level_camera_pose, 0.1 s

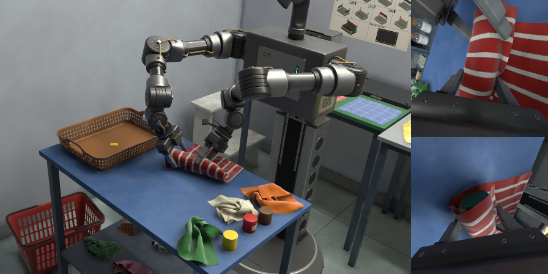R -41 910 1552, 43 88 18, 41 -37 83, 74. L 44 907 1517, -56 74 -37, 35 62 70, 69. Base. Camera 947, 3 47 88, 100 -7 0
R490727638543588518541463583074 L511727629444574463535562570069 B500500500

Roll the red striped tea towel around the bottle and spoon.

R490727638543588518541463583069 L511727629444574463535562570060
